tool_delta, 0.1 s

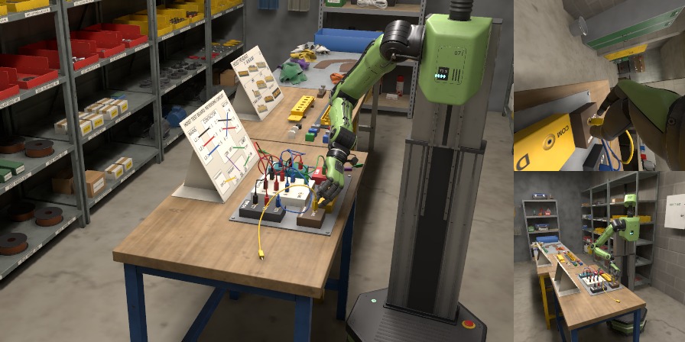R 204 810 1647, -59 79 -18, 22 -5 -97, 13, tips 15 27 125, 15 67 125, 6 44 75, -10 40 66. Base. Camera 1676, 0 40 92, 100 -1 0

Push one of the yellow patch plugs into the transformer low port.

R501499498502500499500t500499500i500500500m500500500r500500499 B500500500
